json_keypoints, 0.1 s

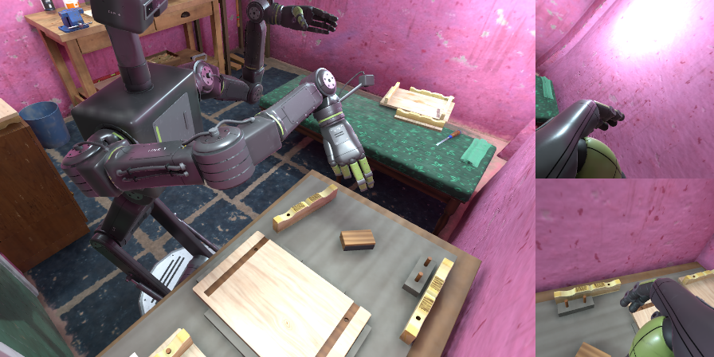R 579 20 293, 39 17 -91, 44 -90 1, 71, tips 15 3 124, 24 89 125, 6 90 125, -10 40 66, -21 39 60. L 371 460 474, 77 -63 -9, -63 -77 3, 96, tips 15 12 123, 21 -106 124, 4 -106 125, -13 -107 122, -28 -104 102. Base. Camera 545 -572 797, -23 69 -69, 95 32 1
{"right": {"points": [533.3, -0.5, 402.0, 559.6, 61.5, 292.7, 599.4, -20.7, 293.8], "thumb": [15.0, 3.2, 124.5], "index": [23.9, 89.2, 125.5], "middle": [5.8, 89.9, 125.5], "ring": [-9.7, 40.3, 65.8], "little": [-21.2, 39.4, 59.5]}, "left": {"points": [278.3, 535.9, 484.1, 333.8, 415.0, 475.8, 407.3, 504.7, 471.9], "thumb": [15.0, 12.0, 123.1], "index": [21.1, -105.6, 124.2], "middle": [4.0, -106.2, 125.3], "ring": [-12.6, -106.9, 121.5], "little": [-28.2, -104.4, 102.2]}, "base": [0.0, 0.0, 0.000]}

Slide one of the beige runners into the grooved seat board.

{"right": {"points": [505.0, 2.1, 370.2, 522.4, 59.1, 257.9, 566.0, -12.4, 259.6], "thumb": [14.9, 6.3, 124.5], "index": [23.9, 85.2, 125.5], "middle": [5.8, 86.0, 125.5], "ring": [-9.7, 40.2, 65.4], "little": [-21.4, 39.6, 58.8]}, "left": {"points": [278.0, 535.6, 484.3, 333.6, 414.7, 475.8, 407.0, 504.4, 472.1]}}
